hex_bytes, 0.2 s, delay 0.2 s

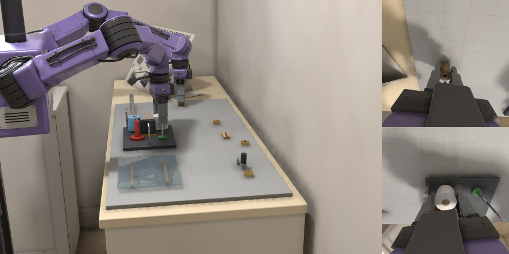R -110 506 1603, 0 100 0, 29 0 -96, 58. L -49 529 1931, 0 100 0, -2 0 -100, 26. Base. Camera 574, -1 32 95, 100 2 0

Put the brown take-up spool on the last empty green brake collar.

7E388666480080280E62C7D397467B800800800CFB800800800
